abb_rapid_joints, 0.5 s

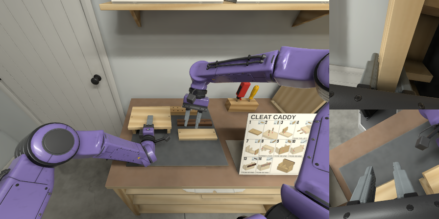R joints 147 30 21 97 6 -93 78, 456 -232 227, -33 20 -92, 54 84 -1, 34. L joints 104 -9 38 90 -150 -89 -100, 615 -77 131, 97 -26 -2, -2 1 -100, 22. Torso joints 783. Base. Head -15 43. Camera 132 -23 655, 70 -19 -68, -27 -96 0
T_ROB_R: MoveAbsJ [146.8,30.0,21.1,96.8,5.7,-93.0,78.3], vmax, fine, tool0;
T_ROB_R: g_MoveTo 34.2;
T_ROB_L: MoveAbsJ [103.7,-8.8,37.7,89.8,-150.4,-88.6,-99.7], vmax, fine, tool0;
T_ROB_L: g_MoveTo 22.3;
Set_torso [783.4];
Set_base [0.0,0.0,0.0];
Set_head [-15.5,43.0];

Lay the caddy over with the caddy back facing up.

T_ROB_R: MoveAbsJ [148.2,31.2,20.8,99.2,1.7,-90.1,75.5], vmax, fine, tool0;
T_ROB_L: MoveAbsJ [101.6,-9.8,36.8,87.7,-151.3,-89.9,-98.2], vmax, fine, tool0;
T_ROB_L: g_MoveTo 0.0;
